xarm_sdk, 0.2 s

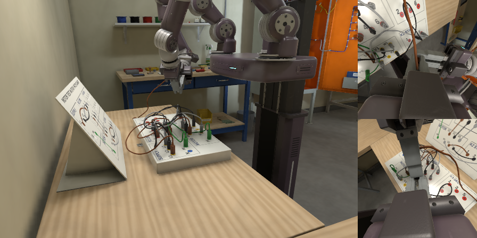R 330 -64 1019, 40 71 -58, 87 -50 -1, 12. L 342 -46 1036, -31 -52 -80, -39 -70 60, 12. Base. Camera 635 876 1210, -29 -90 -31, -95 32 -3
right.set_servo_cartesian([330.3, -63.8, 1018.7, -179.3, -54.8, 59.6])
right.set_gripper_position(106)
left.set_servo_cartesian([342.1, -46.1, 1036.4, 143.2, 0.6, -29.8])
left.set_gripper_position(106)
base.move(0.0, 0.0, 0.0)

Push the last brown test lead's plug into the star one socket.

right.set_servo_cartesian([330.0, -64.1, 1018.8, -179.4, -54.7, 59.7])
right.set_gripper_position(0)
left.set_servo_cartesian([342.4, -45.7, 1036.4, 143.4, 0.6, -29.8])
left.set_gripper_position(0)
base.move(0.1, -0.1, 0.0)
